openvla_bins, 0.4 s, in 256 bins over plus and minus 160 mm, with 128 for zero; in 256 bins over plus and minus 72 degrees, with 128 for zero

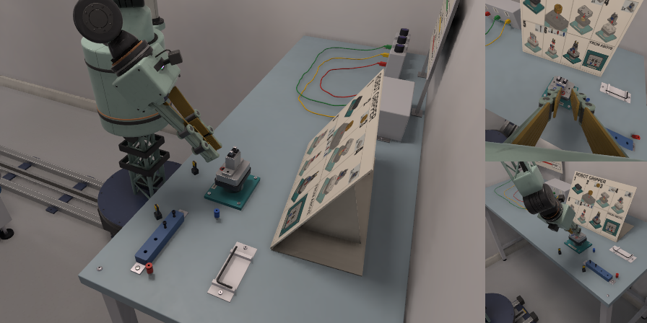R -77 -33 842, 57 69 44, -12 61 -79, 26. Camera 629, 2 -79 -61

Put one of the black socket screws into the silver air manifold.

113 144 115 128 97 122 38
